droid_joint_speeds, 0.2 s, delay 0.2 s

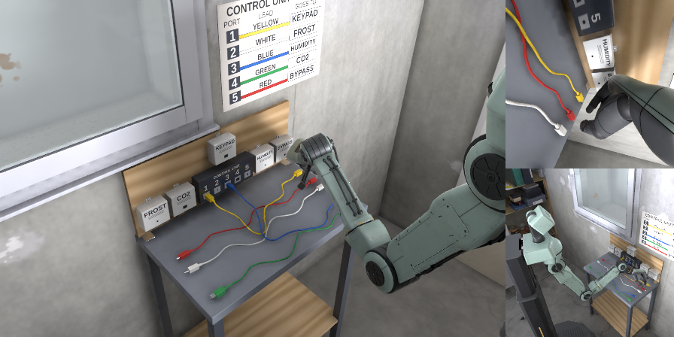R joints -8 18 100 -22 -71 -30, 720 -7 60, 24 -60 -76, 93 37 0, 9, tips 20 36 149, 21 76 150, 8 53 90, -13 48 80. Torso joints 537. Base. Camera -260 513 834, 78 -25 -58, -32 -95 -1

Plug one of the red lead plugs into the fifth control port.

[0.01, -0.07, -0.14, -0.04, 0.21, 0.15, 0.92, 0.000, 0.000, 0.000, 0.000, 0.000, 0.000, 0.000, 0.000, 0.000, 0.000, 0.000, 0.000, 0.000, 0.000, 0.000, 0.00]
